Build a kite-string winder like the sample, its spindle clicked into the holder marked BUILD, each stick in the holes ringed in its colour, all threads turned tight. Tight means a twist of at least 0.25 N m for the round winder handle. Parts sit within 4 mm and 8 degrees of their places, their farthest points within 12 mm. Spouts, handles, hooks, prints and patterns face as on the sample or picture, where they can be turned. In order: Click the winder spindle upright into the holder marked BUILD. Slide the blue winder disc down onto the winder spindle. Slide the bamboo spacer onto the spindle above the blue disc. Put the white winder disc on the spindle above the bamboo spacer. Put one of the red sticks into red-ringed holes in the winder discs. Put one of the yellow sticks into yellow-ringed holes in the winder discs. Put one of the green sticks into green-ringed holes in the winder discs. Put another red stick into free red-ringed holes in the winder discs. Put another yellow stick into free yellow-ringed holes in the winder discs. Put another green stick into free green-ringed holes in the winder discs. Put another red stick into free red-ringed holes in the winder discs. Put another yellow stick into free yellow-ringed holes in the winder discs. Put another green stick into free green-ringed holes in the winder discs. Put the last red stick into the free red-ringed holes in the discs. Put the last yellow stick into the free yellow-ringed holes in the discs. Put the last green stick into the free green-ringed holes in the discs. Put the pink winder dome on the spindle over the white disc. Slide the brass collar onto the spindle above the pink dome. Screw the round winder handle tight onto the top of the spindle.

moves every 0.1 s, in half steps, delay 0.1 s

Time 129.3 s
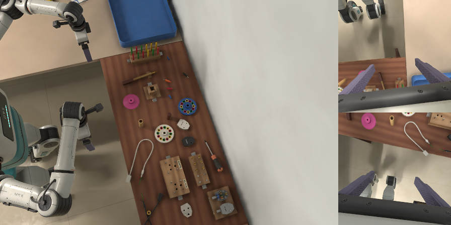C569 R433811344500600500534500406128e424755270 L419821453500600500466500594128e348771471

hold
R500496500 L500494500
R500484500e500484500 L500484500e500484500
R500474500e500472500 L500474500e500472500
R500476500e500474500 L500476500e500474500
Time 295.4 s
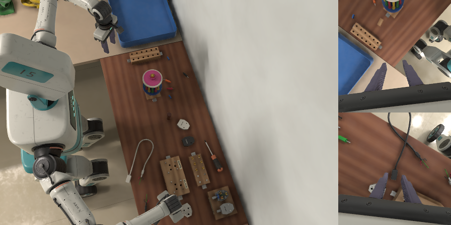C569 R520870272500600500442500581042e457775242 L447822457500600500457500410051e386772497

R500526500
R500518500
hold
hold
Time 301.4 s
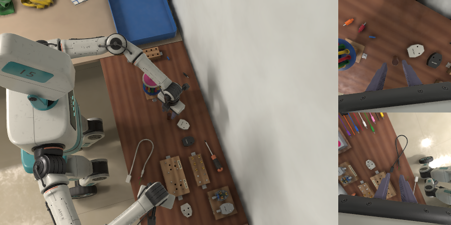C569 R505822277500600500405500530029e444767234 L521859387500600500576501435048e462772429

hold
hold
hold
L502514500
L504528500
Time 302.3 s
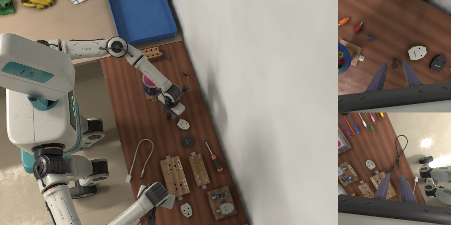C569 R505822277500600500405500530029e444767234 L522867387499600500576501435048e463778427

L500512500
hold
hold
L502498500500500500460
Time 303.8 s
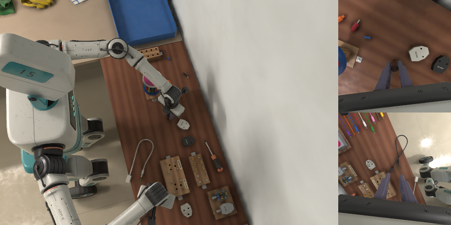C569 R505822277500600500405500530029e444767234 L521869387500600500576500435022e463777428

L498434504500496500500
L493420510502490500500
L487408523500484500500
L480404533500476500500e480430539
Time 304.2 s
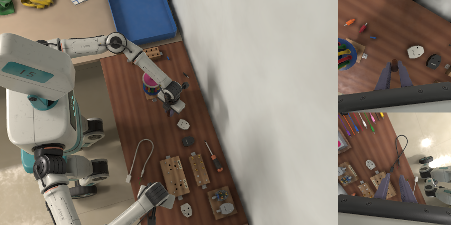C569 R505822277500600500405500530029e444767234 L521856388500600500578500438022e462770431

L478402539500472502500
L476402539500472502500
L476404539500470502500
L474406541500470502500
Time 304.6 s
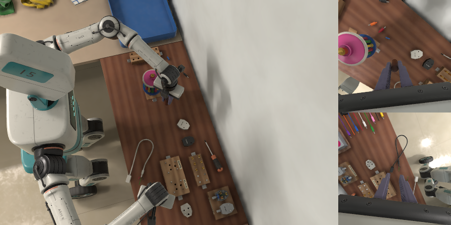C569 R505822277500600501405500530029e444767234 L516832397501600500590499456022e455753442

L469410546500470502500
L467416556500468502500
L458438568500468502500
L452462577502468500500
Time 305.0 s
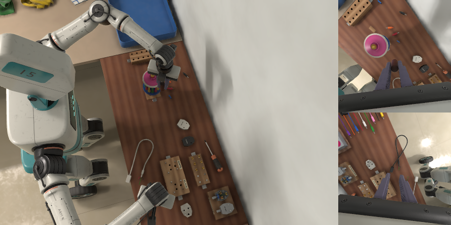C569 R505822277500600501405500530029e444767234 L509813408500600499598500479022e445743453

L454488578502472500500
L460508566500478502500
L476524541500488502500
L489530519
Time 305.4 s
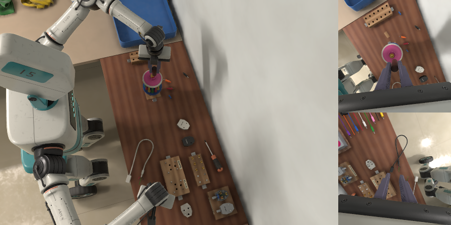C569 R505822277500600501405500530029e444767234 L500811422501600500600499497022e437741463

L496522506502498502500e500500502
L500508500
hold
hold
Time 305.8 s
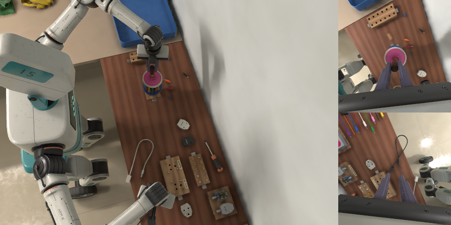C569 R505822277500600500405500530029e444767234 L499815424499600500600501499022e436742465

L502510500
L502518498
L502522498
L500518500
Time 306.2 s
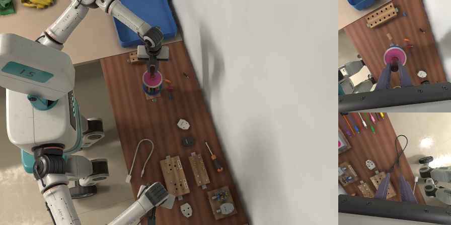C569 R505822277500600500405500530029e444767234 L499817424500600500600500499022e437743465

L500512500
hold
hold
hold
L500502500498530500500
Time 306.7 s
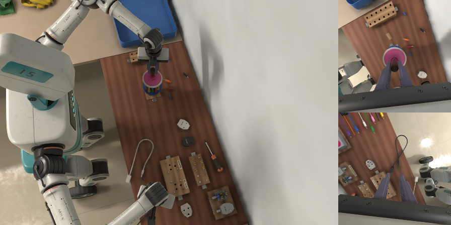C569 R505822277500600500405500530029e444767234 L499820424500600500600500499022e437744465

L500502500498564500500
L500502500500588500500
L498502500500604500500
L498502500498612500500
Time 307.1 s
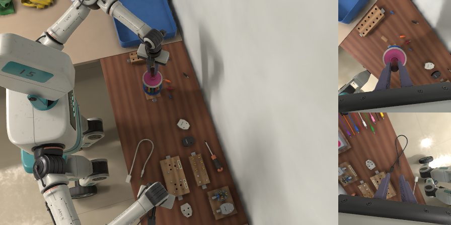C569 R505822277500600500405500530029e444767234 L499820424500600500587500451022e438747467

L500502500498612500500e502516508
L498502500500610500500
L498502500500610500500
L498502500498610502500
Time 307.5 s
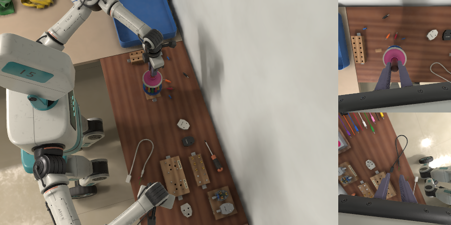C569 R505822277500600500405500530029e444767234 L499820424500600500522500402022e439751468

L498502500500612500500
L498502500500612500500e502510504
L500502502500610502500
L498502502500610502500
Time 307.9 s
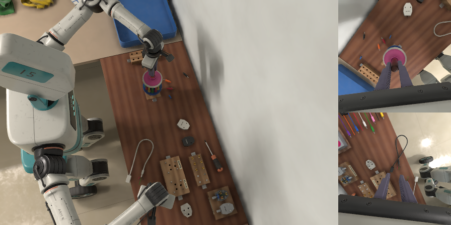C569 R505822277500600500405500530029e444767234 L499820424501600500451500413022e439753469

L498502502500610502500
L498502502500612500500
L500502502500612500500
L500502502500610502500e504508500
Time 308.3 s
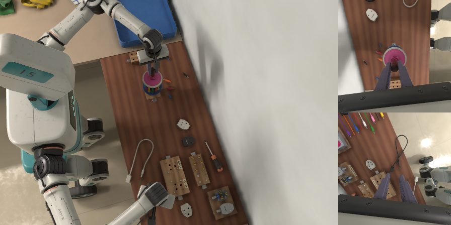C569 R505822277500600500405500530029e444767234 L499820424501600500401501488022e440758471

L500502502500610500500
L500502502500610500500
L500502502502610500500
L500502500502612500500
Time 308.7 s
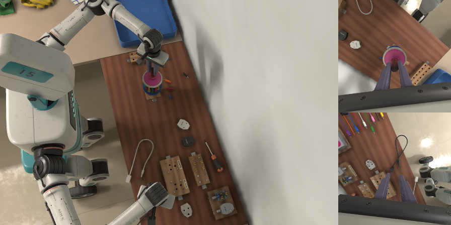C569 R505822277500600500405500530029e444767234 L499820424500600499424500565022e441760471

L500502502500612500500e502506500
L500502502500610500500
L500502500500608500500
L500502500500596500500
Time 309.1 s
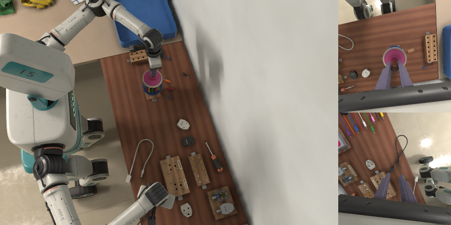C569 R505822277500600501405500530029e444767234 L499820424500600500487500599022e441761471

L500502500500576500500
L500502500500544500500
hold
hold
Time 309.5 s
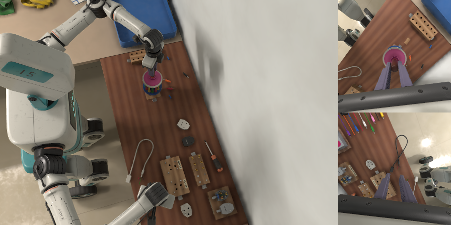C569 R505822277500600500405500530029e444767234 L499820424500600500542500591022e442763471

hold
L500502500500500500510
hold
hold
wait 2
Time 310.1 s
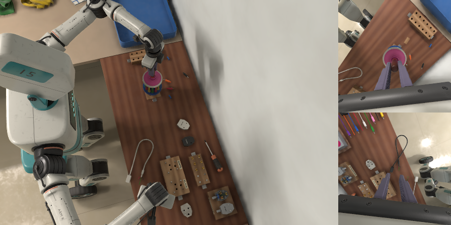C569 R505822277500600500405500530029e444767234 L499820424500600500542500591032e442763471

hold
L500498500500484500500
L500498500500456500500
L500500500500428500500e498488498
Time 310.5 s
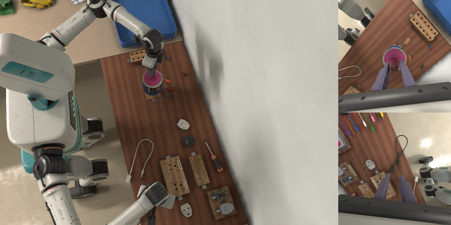C569 R505822277500600500405500530029e444767234 L499820424500600500534500594032e442763471

L500500500500406500500
L500498498500394500500
L500500500500390500500
L502500500500388500500e498484496
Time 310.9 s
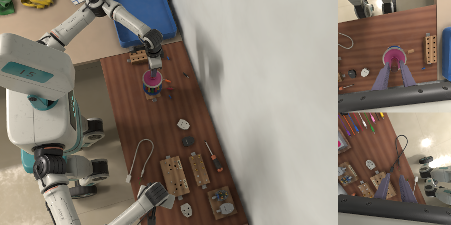C569 R505822277500600500405500530029e444767234 L499820424500600500454500589032e441761471

L500500500500388500500
L500500500500390500500
L500500500500390500500
L500500500500388500500
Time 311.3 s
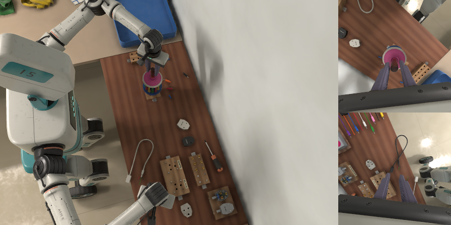C569 R505822277500600500405500530029e444767234 L499820424500600500403500526032e440758470

L500500500500388500500e496486498
L500500500500390500500
L500498500500390500500
L500500500500390500500e496484496
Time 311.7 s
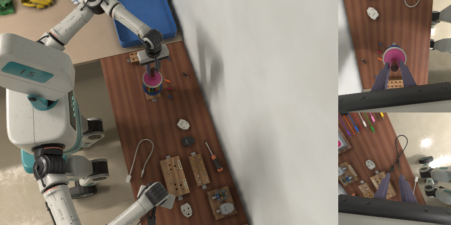C569 R505822277500600500405500530029e444767234 L499820424500600500411500455032e440756470

L500500500500388500500
L500500500500388500500
L500500500500390500500
L500500500500390500500e494480494
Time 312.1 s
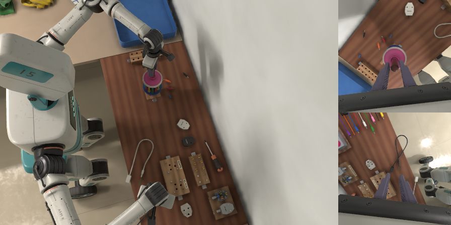C569 R505822277500600500405500530029e444767234 L499820424500600500474500403032e439753469

L500500498500390500500
L500500500500390500500
L500500500500390500500
L500500500502388500500
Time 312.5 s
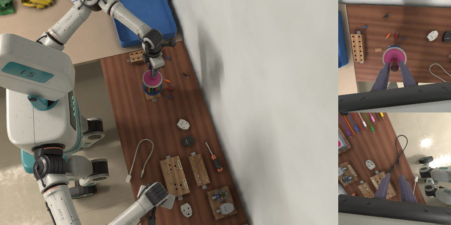C569 R505822277500600500405500530029e444767234 L499820424500600500562500422032e438749468

L500500500500388500500e497478490
L500500500500390500500
L500500500500390500500
L500500500500398500500
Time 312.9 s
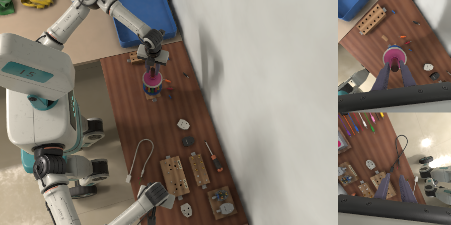C569 R505822277500600500405500530029e444767234 L499820424500600500599500483032e437745466

L500500500500414500500
L500498500500442500500
L500500500500474502500
hold
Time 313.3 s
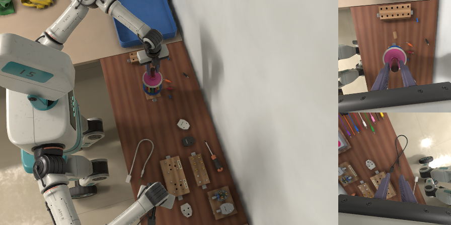C569 R505822277500600500405500530029e444767234 L499820424500600500593500537032e437742465

hold
L500500500500502500468
hold
hold
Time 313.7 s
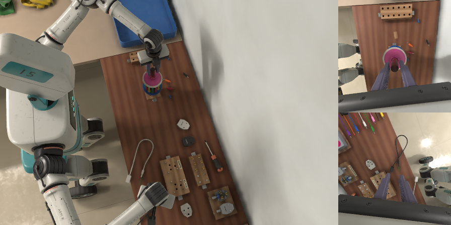C569 R505822277500600500405500530029e444767234 L499820424499600500593501537032e437742464

hold
hold
hold
L500500500500508500500
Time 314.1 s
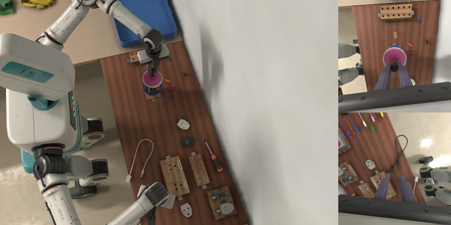C569 R505822277500600500405500530029e444767234 L499820424499600500593501537021e437743464

L500502500500524500500
L500502500500552498500
L500502500500582498500e502512508
L500502500500602500500
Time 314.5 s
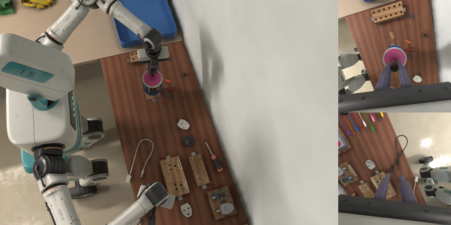C569 R505822277500600500405500530029e444767234 L499820424500600500600500510021e437744465

L500502500500610500500
L500502500498610500500
L500502500498610500500e501516510
L500502500498610500500
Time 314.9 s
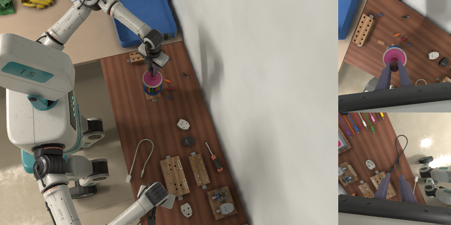C569 R505822277500600500405500530029e444767234 L499820424500600500568500427021e438748467

L498502500498610500500
L498502500498612500500
L498502500498612500500
L498502500498610500500e502514506
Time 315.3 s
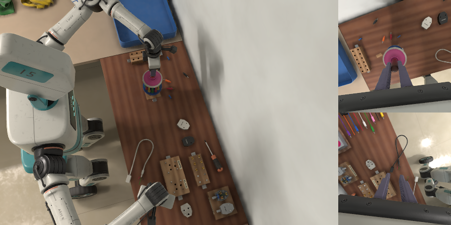C569 R505822277500600500405500530029e444767234 L499820424500600500491500400021e439752469

L500502500498610500500
L498502500498612502500
L498502500498612502500
L498502500500610502500e502512504
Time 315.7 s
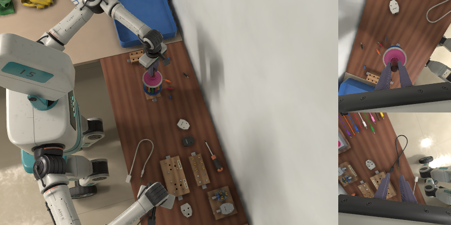C569 R505822277500600500405500530029e444767234 L499820424501600500420501440021e440756470

L498502500500610502500
L498502502500610502500
L500502502500612502500
L500502502500612502500e504506498
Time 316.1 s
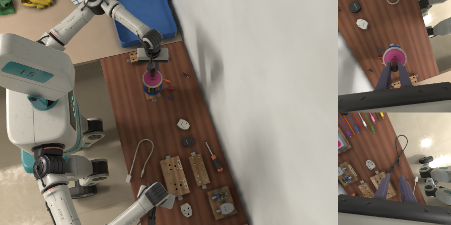C569 R505822277500600500405500530029e444767234 L499820424501600500402501518021e440759471

L498502502500610502500
L498500500500610502500
L500500500500612502500
L500500502500612500500
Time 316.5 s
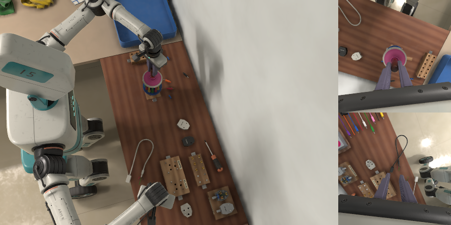C569 R505822277500600500405500530029e444767234 L499820424500600499439501579021e441760471

L500500502502610500500
L500500500502610500500e504506498
L500500500500610500500
L500500500500584500500
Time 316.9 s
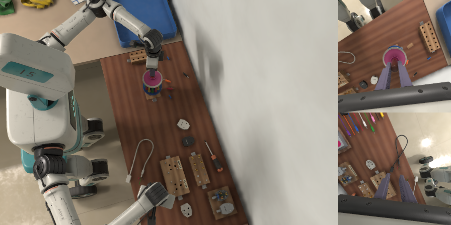C569 R505822277500600500405500530029e444767234 L499820424500600499527501596021e441763471

L500500500502540500500
hold
hold
L500500502500500500511
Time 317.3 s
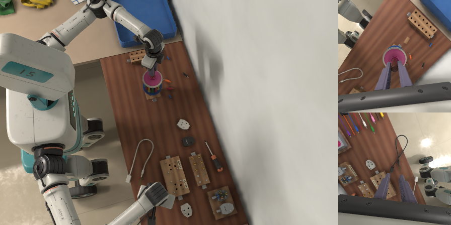C569 R505822277500600500405500530029e444767234 L499820424500600500544500590021e442764471

hold
hold
hold
hold
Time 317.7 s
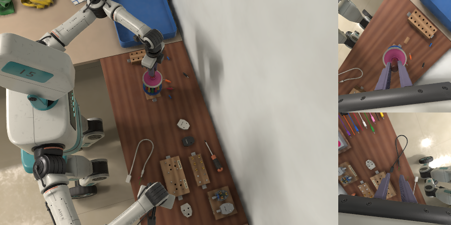C569 R505822277500600500405500530029e444767234 L499820424500600499544501590032e442764471

hold
L500500498500496500500
L500500498500470500500
L500500500500440500500
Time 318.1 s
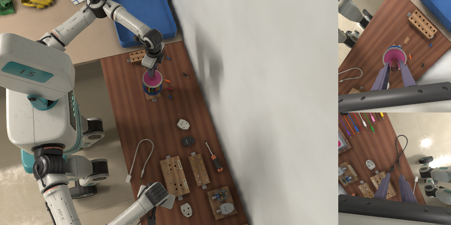C569 R505822277500600500405500530029e444767234 L499820424500600500535500594032e442763471

L500500500500414500500e498488498
L500500500500398500500
L500500500500392500500
L500500500500390500500
